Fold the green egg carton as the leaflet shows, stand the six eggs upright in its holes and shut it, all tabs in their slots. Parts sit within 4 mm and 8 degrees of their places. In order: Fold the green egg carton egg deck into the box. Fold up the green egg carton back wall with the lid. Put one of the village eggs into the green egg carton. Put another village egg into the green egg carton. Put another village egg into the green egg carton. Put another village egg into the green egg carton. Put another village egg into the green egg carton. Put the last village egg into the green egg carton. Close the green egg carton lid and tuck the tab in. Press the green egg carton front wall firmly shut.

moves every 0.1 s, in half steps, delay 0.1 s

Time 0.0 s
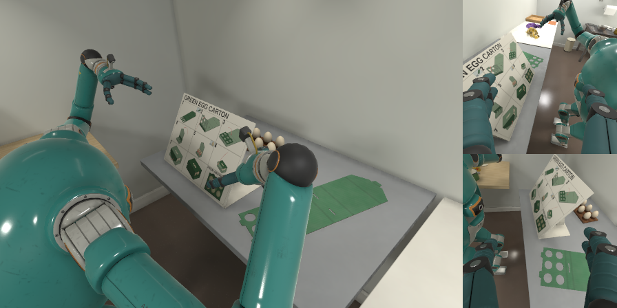C533 R501593378465554577585483550126t500425646i512574647m488574647e495614287 L411580475569541441437495423126t500575645i512426647m488426647e334621511

hold
R500494500 L500494500e507500503
R498480499e499484502 L498482499e521494506
R498464499501500498500e499470502 L496466499501500498500e530482505
R498452499e497456501 L496452499e530468505
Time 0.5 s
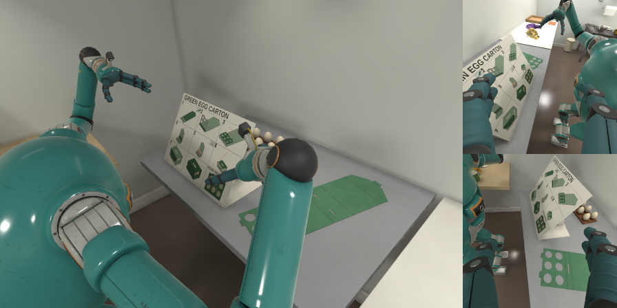C533 R501591378465554577585483551126t500425646i512574647m488574647e495613287 L411578475569541441437495423126t500575645i512426647m488426647e336620512

R499442497501500498500e498446499 L499442497e528456506
R499448497e496450499 L499448497503500499500e521456502
R498454499e494454498 L498456499e514462497
R498460499e493456497 L498460499e511464494
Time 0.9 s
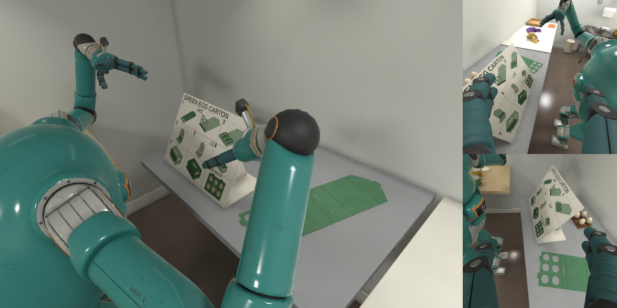C533 R500578377466554577584481550126t500425646i512574647m488574647e495602287 L410565474570540441436498423126t500575645i512426647m488426647e342612513

R500458500e491456496 L500458500e511464494
R500458500e490454498 L500458500e510462491
R502462501e488456498 L502462501e509466488
R504476501e486464497 L504474501499500502500e508474484
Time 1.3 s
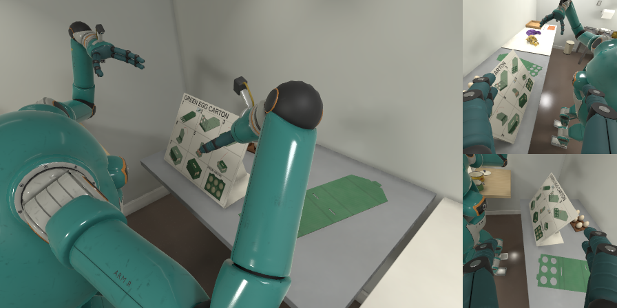C533 R500569377466554577584481551126t500425646i512574647m488574647e493591287 L410557474570540441436498423126t500575645i512426647m488426647e345603511

R506494502499500502500e487478499 L507490505499500504500e506488483
R505506504499500504500e495496502 L507504505499498504500e506500490
R503506503 Le503504499
L500500500500500500500
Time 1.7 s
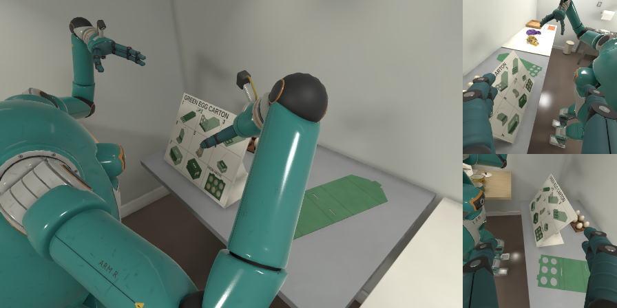C533 R501567378465554576585484551126t500425646i512574647m488574647e491586287 L411554475569541441437495423126t500575645i512426647m488426647e347600508

hold
hold
hold
B499498502
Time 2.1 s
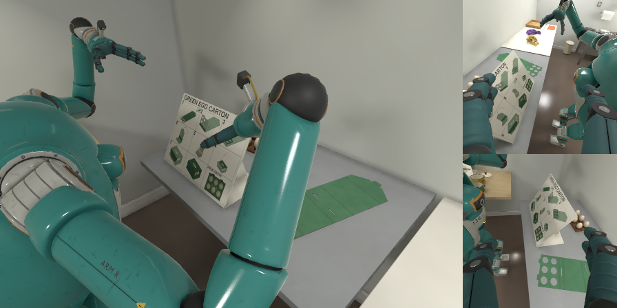C533 R501567378465554577585483551126t500425646i512574647m488574647e491586287 L411554475569541441437495423126t500575645i512426647m488426647e347600508

B498494504
B496491506
B495488508
B494485510
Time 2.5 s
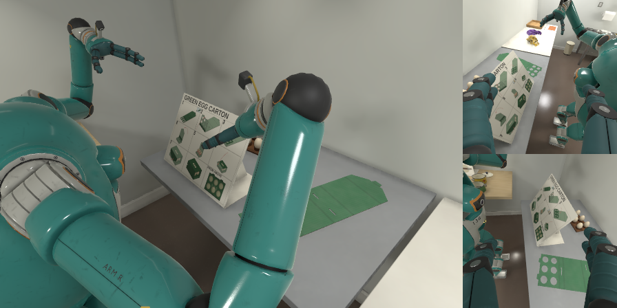C533 R502567376464554576584483552126t500425646i512574647m488574647e492586286 L410554472570541442438495422126t500575645i512426647m488426647e346600506

B493483512
B492480514
B491477516
B491475517
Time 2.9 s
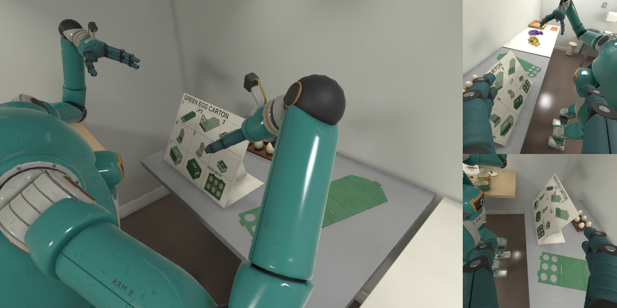C533 R504567373461554574582483555126t500425646i512574647m488574647e498586282 L409554465572541445441495419126t500575645i512426647m488426647e343600496

B490473519
B489470521
B488468522
B487467523
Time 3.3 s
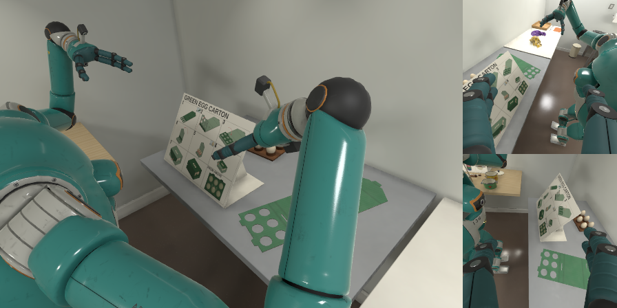C533 R507567367456554572578483560126t500425646i512574647m488574647e506586277 L407554453576541449446495416126t500575645i512426647m488426647e339600481

B486465524
B486464525
B486463526
B486462526
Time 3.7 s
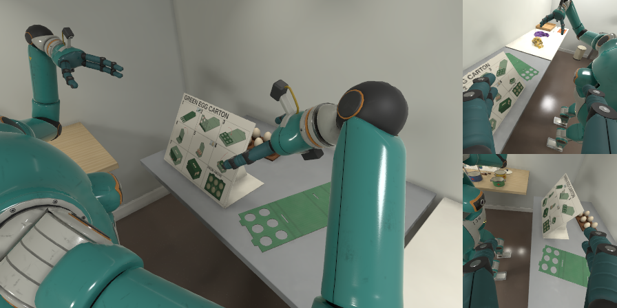C533 R512567360451554569573483566126t500425646i512574647m488574647e517586270 L405554438579541455452496412126t500575645i512426647m488426647e336600462

B485461526
B485461527
B485461528
B485461527
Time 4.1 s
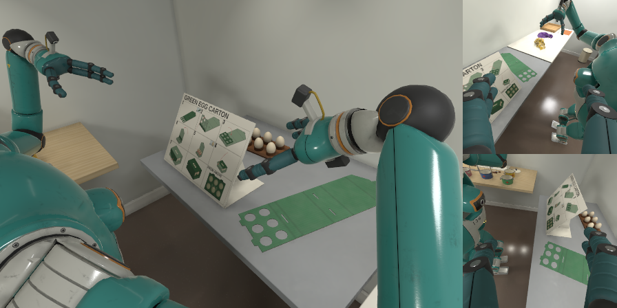C533 R518567353446554564568483572126t500425646i512574647m488574647e531586264 L405554422583541462460496409126t500575645i512426647m488426647e334600440

B485461527
B486461526
B486463526
B486464525
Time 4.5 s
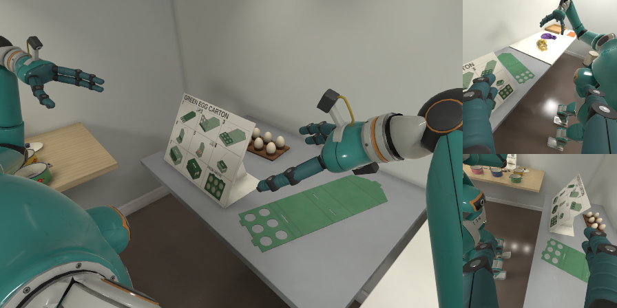C533 R524567346441554560562483577126t500425646i512574647m488574647e544586259 L406554406586541469468496406126t500575645i512426647m488426647e334600418

B487465524
B487466523
B488468522
B489471521
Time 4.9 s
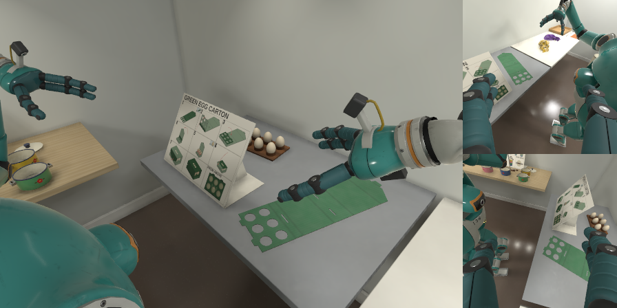C533 R530567341436554555556483581126t500425646i512574647m488574647e557586255 L408554392588541475475496403126t500575645i512426647m488426647e335600398

B489473519
B490475517
B491477516
B492479514
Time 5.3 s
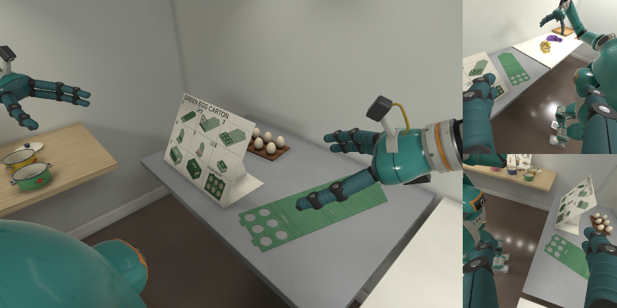C533 R535567337433554551551483584126t500425646i512574647m488574647e567586253 L410554381589541480480496402126t500575645i512426647m488426647e337600382

B493482512
B494486510
B496489508
B497491506
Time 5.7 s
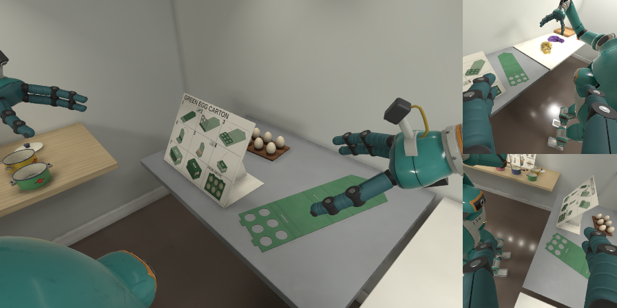C533 R538567334431554549548483586126t500425646i512574647m488574647e574586251 L412554374590541483484496401126t500575645i512426647m488426647e339600372

B498494504
hold
hold
R497500501
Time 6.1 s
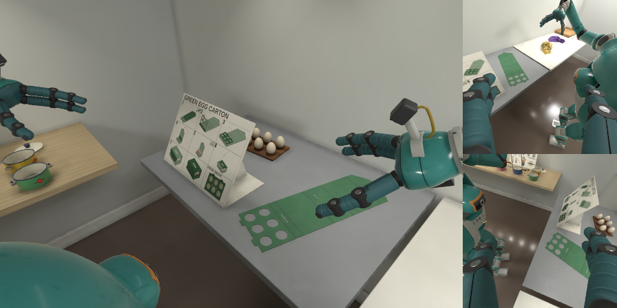C533 R540567334431554548547483586126t500425646i512574647m488574647e576586251 L413554372590541484485496401126t500575645i512426647m488426647e340600368

hold
hold
hold
hold
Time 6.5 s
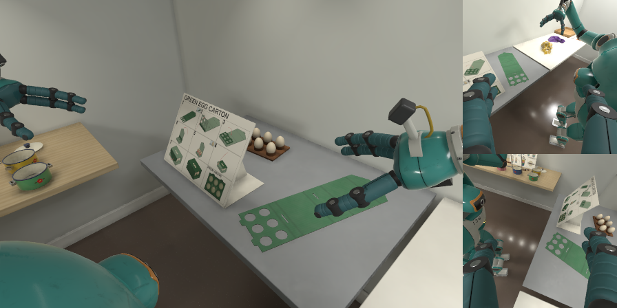C533 R539567334431554548547483586126t500425646i512574647m488574647e576586251 L413554372590541484485496401126t500575645i512426647m488426647e340600369

hold
B502497501
B506489503
B510481505
B513477506
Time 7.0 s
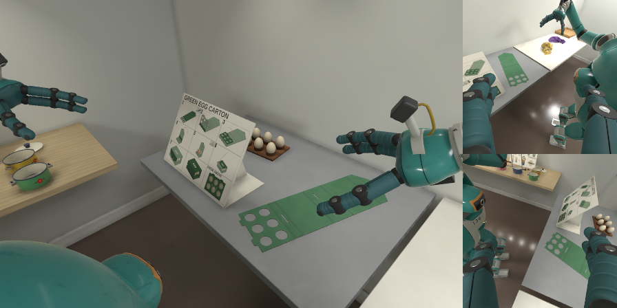C533 R541566335431554548547483587126t500425646i512574647m488574647e578586252 L414554372590541485485496401126t500575645i512426647m488426647e342600368

B513477506
B510483504
B504492502
hold
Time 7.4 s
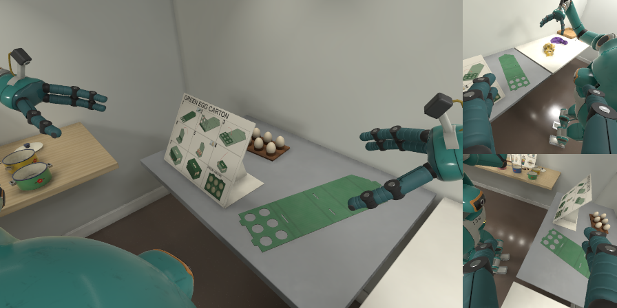C533 R552567337430554547545483587126t500425646i512574647m488574647e590586255 L425554373590541486487495401126t500575645i512426647m488426647e351600368

hold
hold
hold
hold
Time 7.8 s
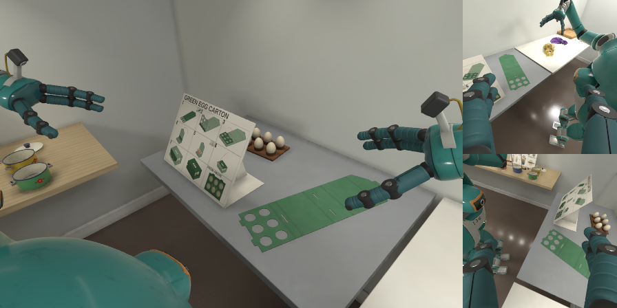C533 R551567337430554547545483587126t500425646i512574647m488574647e590586255 L423554373590541486487496401126t500575645i512426647m488426647e351600367

hold
hold
R511524521502508501500 L516526508490488503500t500493500i500507500m500507500
R523550545503516503500 L535552515481478505500t500488500i500512500m500512500
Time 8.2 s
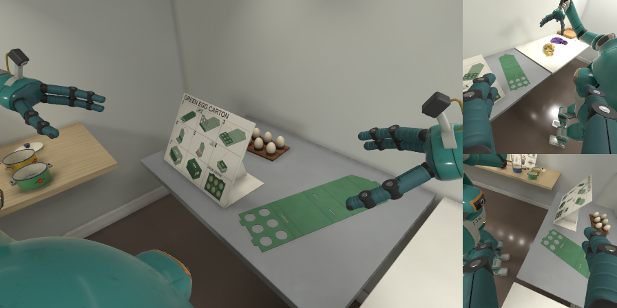C533 R551567338430554548546483587126t500425646i512574647m488574647e590586255 L424554373590541487488495401126t500575645i512426647m488426647e351600367

R531564559503522503500 L540562518476474506500t500489500i500512500m500512500
R534570567503524503500 L540562518474472505500t500491500i500511500m500511500
R536574569505526504500 L540564518474472505500t500493500i500511500m500511500
R536574569505526504500 L540564518476474506500t500494500i500511500m500511500
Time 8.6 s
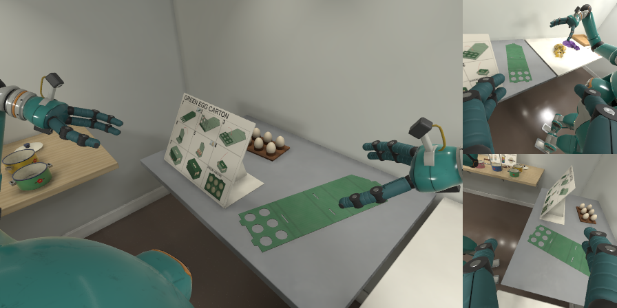C533 R558581352437550560560483578126t500425646i512574647m488574647e588594256 L433568377590544497509476403103t500561646i512441647m488441647e349607362

R534572567505526504500 L540562519476474506500t500494500i500511500m500511500
R534574567503526503500 L540562519476472506500t500494500i500511500m500511500
R536576569503526503500 L540564518474472507500t500493500i500511500m500511500
R536574569506526502500 L541564516474474507500t500492500i500511500m500511500
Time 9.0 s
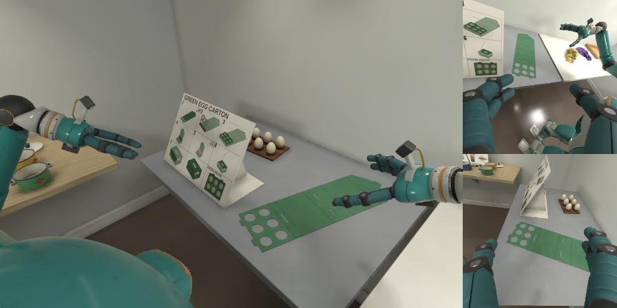C533 R565596365447547570573483566126t500425646i512574647m488574647e585603258 L441580381588548505526462411085t500555646i512453647m488453647e348611358

R536572569506526502500 L541562516476474508500t500491500i500505500m500505500
R536572569505528504500 L541562516476474508500t500491500i500505500m500505500
R533572570505528504500 L539560515474474507500t500491500
R534574569503526503500 L539560511474474507500t500496500i500501500m500501500e525516512
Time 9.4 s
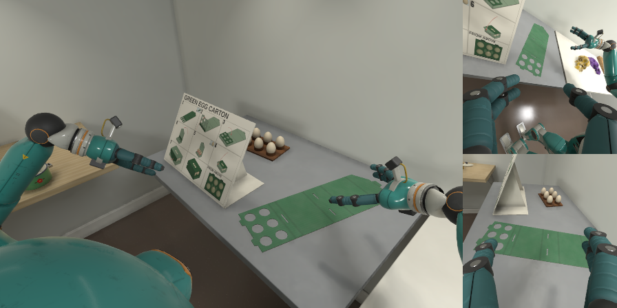C533 R574612381460543581585483550126t500425646i512574647m488574647e581612265 L450594384583554512545447428066t500545646i512462647m488462647e350612358

R535574571505526504500 L538560508476474508500t500493499i500508499m500508499
R535574571505526504500 L539560504476474508500t500497500i500501500m500501500
R534572569505526504500 L536558501476474508500t500492499i500506499m500506499
R534570569504526501500 L536556496476472506500t500499500i500498500m500498500
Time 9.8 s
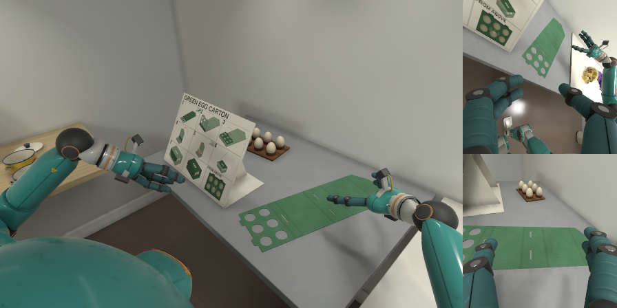C533 R582630399477539589594485531126t500425646i512574647m488574647e575620275 L460610386576563517562437453054t500537646i512467647m488467647e356616361

R530564563504524501500 L533558491478472507500i500498500m500498500
R525552552503522503500 L533556487478472507500
R516532530 L532556482478470507500
L531554480478470507500
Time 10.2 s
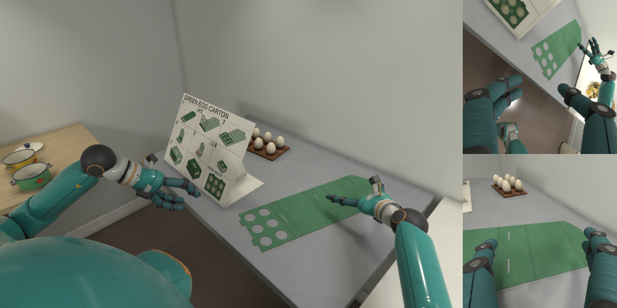C533 R589643412490536593598487515126t500425646i512574647m488574647e567624286 L467622384569570521572435479054t500536646i512465646m488465646e364622363

L531552475478470507500e553540490
L529554475480470507500
L530554473480470507500
L529554470478472507500
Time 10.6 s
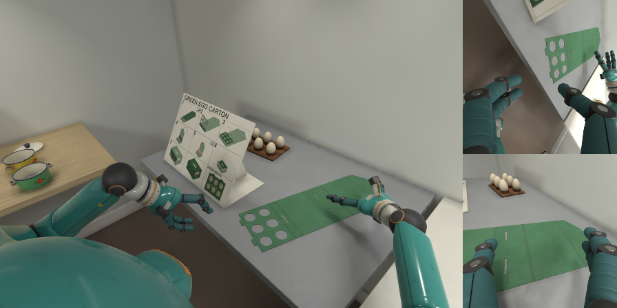C533 R589643412491536593598487514126t500425646i512574647m488574647e567624288 L473634379560577523578437507054t500536646i512465646m488465646e375630361

L527554469478472507500
L525550473481474505500
L515530482488484504500
hold
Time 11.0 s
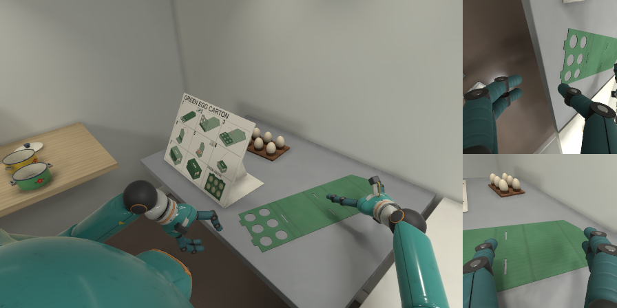C533 R589643412491536593598487514126t500425646i512574647m488574647e567624288 L479645373552582522576443531054t500536646i512465646m488465646e385637356

hold
L499500502500500500500
R500504504 L502504501
R495528524 L506518502
R491552540500502500500 L507532503
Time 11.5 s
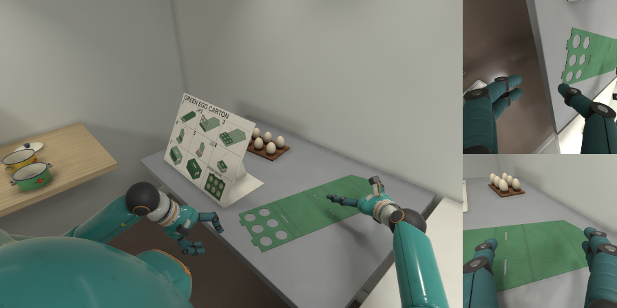C533 R589643412491536593598487514126t500425646i512574647m488574647e566624288 L479646373551583522576444533054t500536646i512465646m488465646e387638355

R492554533 L509538504500502500500
R495540518 L509538504
R498532506 L509538504
R496526499 L511536504
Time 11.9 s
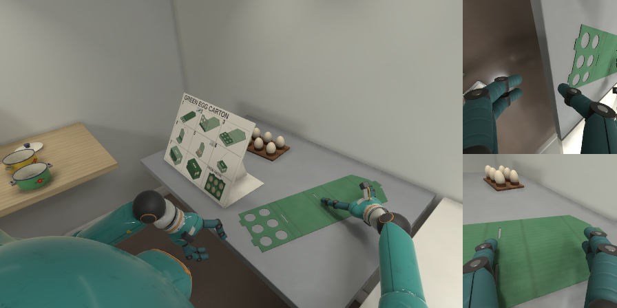C533 R588653419492536593598487514126t500425646i512574647m488574647e560625297 L481654373551583522577444532054t500536646i512465646m488465646e385639353

R481514493 L515528506500502500500
R463512486 L519520507
R454510480 L521510508
R451510477t500497499 L521504508
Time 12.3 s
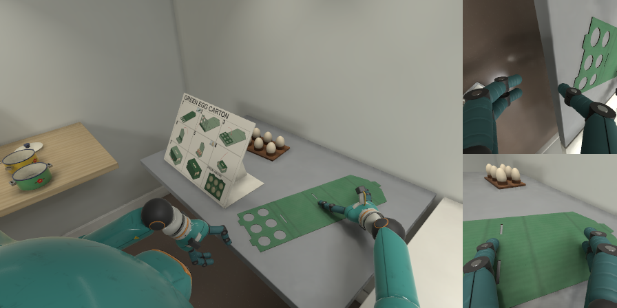C533 R584656418492535593598488513126t500428647i512574647m488574647e559627294 L484660375551583521577444531054t500536646i512465646m488465646e386640351

R451510477t500496498 L520500510
R450508479t500495498e499520463 L518500509
R450508479e496518466 L511498504
R451508477t500495498 L504498501
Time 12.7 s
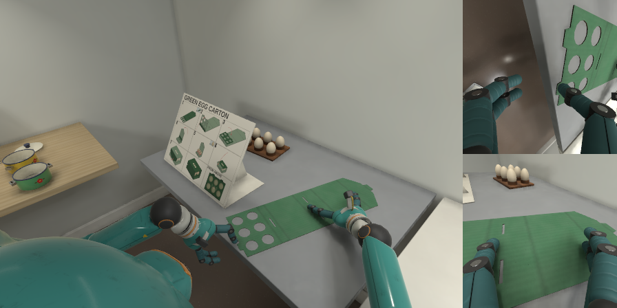C533 R575656414492535593599489513126t500428646i512574647m488574647e559632286 L488661376552583521577444531054t500536646i512465646m488465646e390640353

R452510480t500495498
R458510482
R473510487t500495498
hold
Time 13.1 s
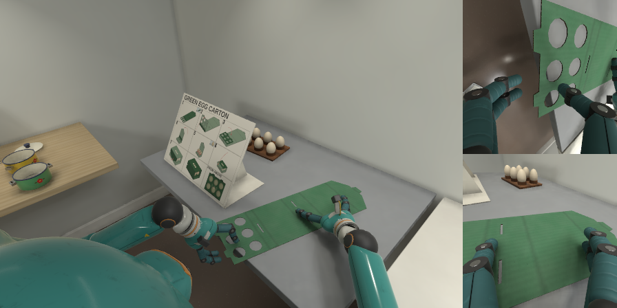C533 R566656410492535593599488513126t500426646i512574647m488574647e555637281 L489661376552583521577444531054t500536646i512465646m488465646e391640353

R497510497
hold
L504500501501500498500
L521496506503498493500
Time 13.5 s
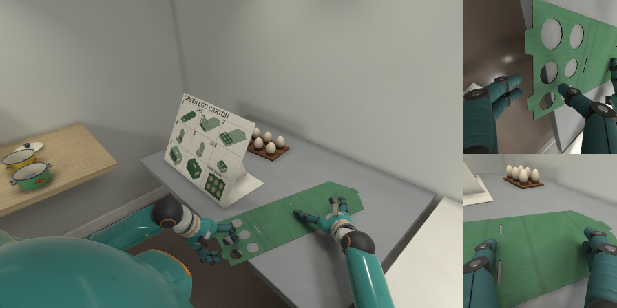C533 R564656409492535593599489513126t500425645i512574647m488574647e555637280 L489661376552583521577444531054t500536646i512465646m488465646e391640353

L540486509505496487500
L535450509504496491500e536498507
R497510497500498496500 L521414508e545484528
L517398506
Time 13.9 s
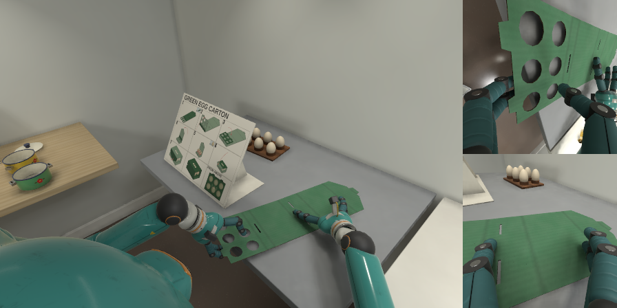C533 R564656409492535593599489513126t500424645i512574647m488574647e555637280 L496653378556579524572439532054t500536646i512465646m488465647e395640353

Rt500497499 L521398508e547452561
L529400513e547434574
L536402518e545418577
L545408522e552418565
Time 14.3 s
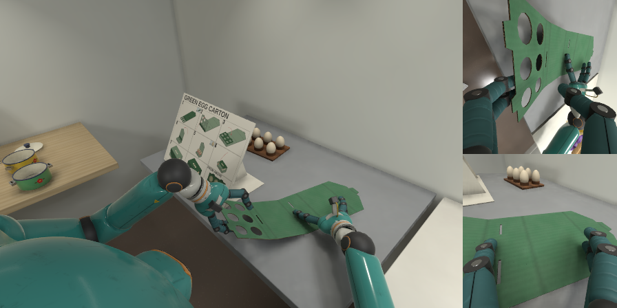C533 R564656409492534594598488513126t500425646i512574647m488574647e555637280 L500633380557579524572438532055t500536646i512465647m488465647e406630366

Rt500497498 L553414524e553412557
L560420527501500498500e558418544
L565426531
R499510497 L575434533
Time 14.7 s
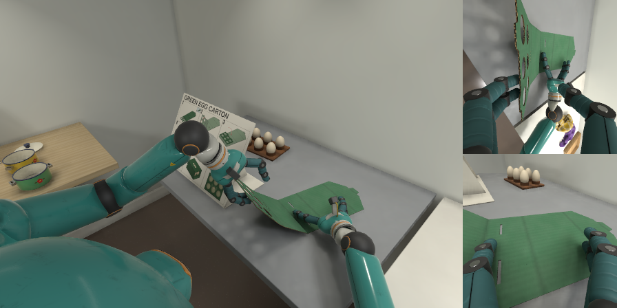C533 R563656409492534593598488513126t500425645i512574647m488574647e555637280 L513612386557579524572438531055t500536646i512464647m488464647e418611378

L578440536
L582450538
L586458539
Rt500498499 L589468541
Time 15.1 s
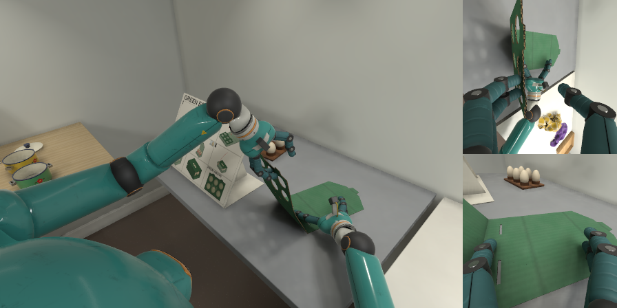C533 R564656409492535593598488513126t500424645i512574647m488574647e555637280 L531600393556579524573439531055t500536646i512464647m488464647e434597380

L578480536
L512500507503498499500
Rt500498500 L443518476e457548511
L411534464
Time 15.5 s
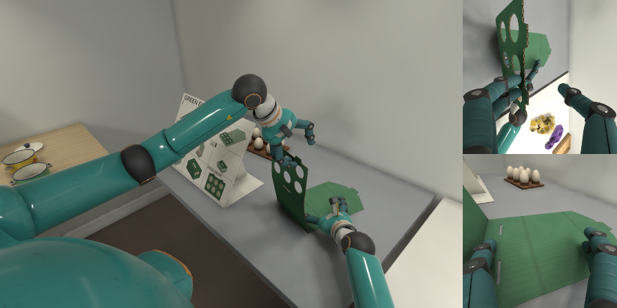C533 R564656409492534594598489513126t500424645i512574647m488574647e555637280 L540598397556579525572439531055t500536646i512464647m488465647e444587377

Rt500499500 L410540461
L414552463
R499506497 L419560465
R497486497 L423566466
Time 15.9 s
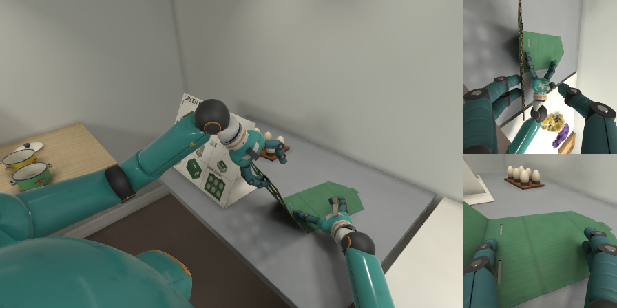C533 R563656409491535593598488513126t500425646i512574647m488574647e555637280 L521606389557578526572438531055t500536646i512464647m488465647e429602380

R497462490 L429566468
R491444469503500499500 L456542481
R482448446504502500500t500501500 L486516492
R478454434504504500500
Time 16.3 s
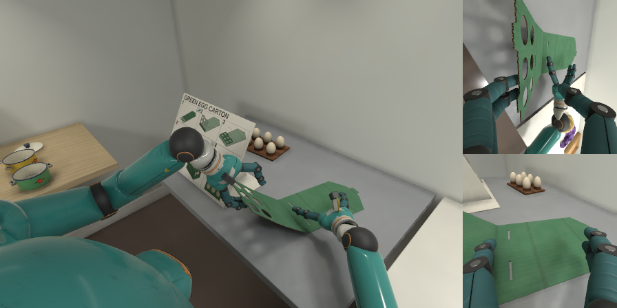C533 R562647404492535594598487513126t500423645i512574647m488574647e555638277 L509617384557578526571438531055t500536646i512464647m488465647e415613378

R478456429506502500500
R477456427506502500500
R477460431506502500500
R485476460
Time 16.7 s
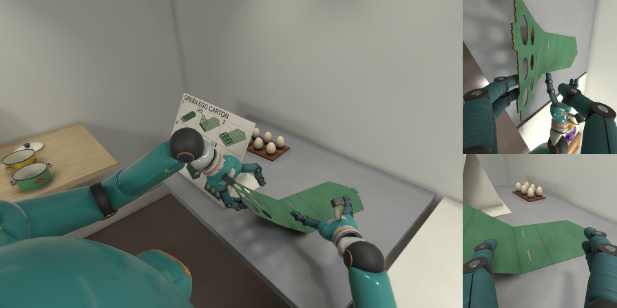C533 R557637388495530595599486510126t500425645i512574647m488574647e552642263 L509617384557578525572438531055t500536646i512464647m488465647e415613378

R496494488
hold
hold
hold
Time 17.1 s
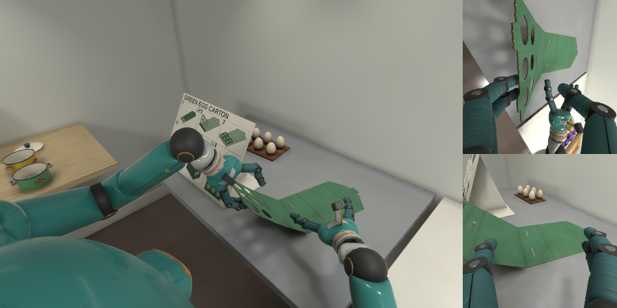C533 R556635385495529595599486510126t500425645i512574647m488574647e551643258 L509617384557578525572438532055t500536646i512464647m488465647e415613378

R484512492 L487520495e486518491
R470526484 L473542487499502502500e468534483
R468534483 L461564483
R471534487 L460578482
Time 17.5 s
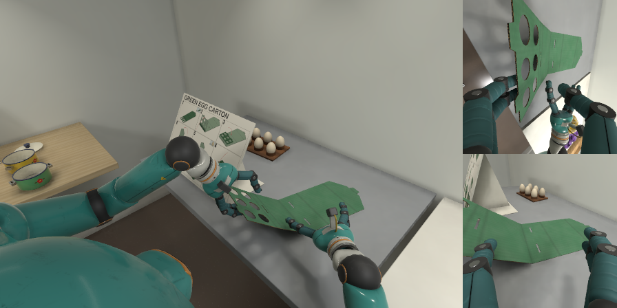C533 R552639383495529595599487510126t500425645i512574647m488574647e548645256 L505623382556579525572439531055t500536646i512464647m488465647e411617376

R476536489 L463590484
R480534490 L471592487
R484536492 L478592491
R485538494 L485590494
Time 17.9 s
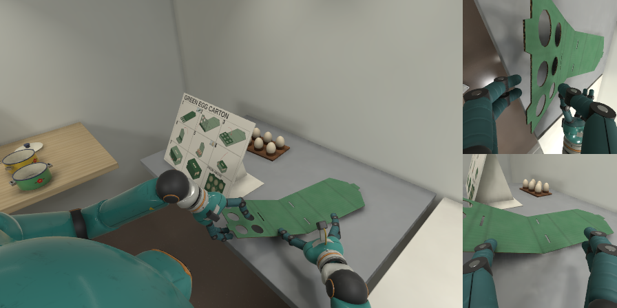C533 R547646380495529595599486510126t500425645i512574647m488574647e542647252 L498643379556579525572438531055t500536646i512464647m488465647e398627369

R491538496 L493574497
R493536497 L498554499
R497530497 L500528500
R499522497
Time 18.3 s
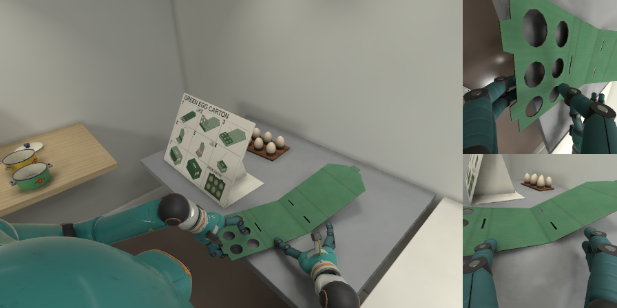C533 R545654380495529595599487510126t500425645i512574647m488574647e540648250 L496657378556579525573439531055t500536646i512464647m488465647e392633363

R501518498497498497500
R501516498493498491500
hold
R501520496494498493500 L500502500
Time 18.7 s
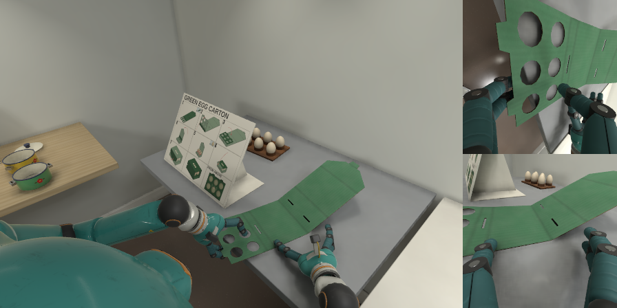C533 R544656380494530595598485510126t500425645i512574647m488574647e540648250 L496657378556579525572438531055t500536646i512464647m488465647e392633362

hold
Rt500499500
hold
hold
L501496503
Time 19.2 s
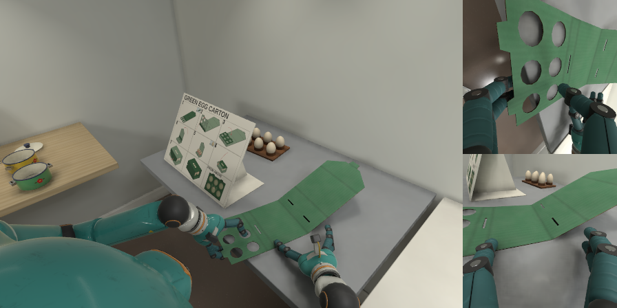C533 R544656380494530595599487511126t500426646i512574647m488574647e540648250 L496657378556579525572439531055t500536646i512464647m488465647e392633362

L503496503
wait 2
Rt500498499
hold
L502484501
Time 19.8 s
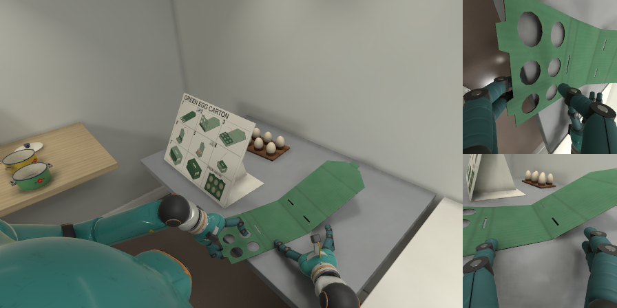C533 R544656380494530595599487511126t500426646i512574647m488574647e540648250 L496657378556579525572439531055t500536646i512464647m488464647e392633362

L504454501
Rt500498499 L511436504
L519434507
L525434512
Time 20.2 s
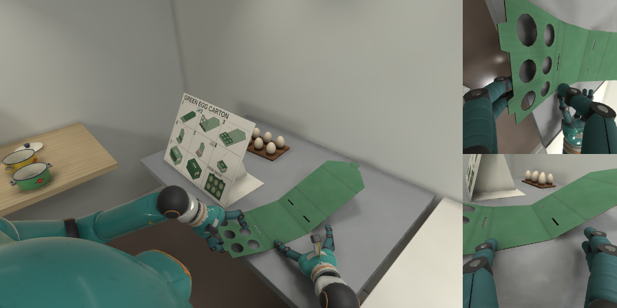C533 R544656380494530595599487511126t500425646i512574647m488574647e540648250 L497650378556579525572438531055t500536646i512464647m488464647e395630366

L531436514500498500500
L537442516
Rt500498500 L544450519
L551458524
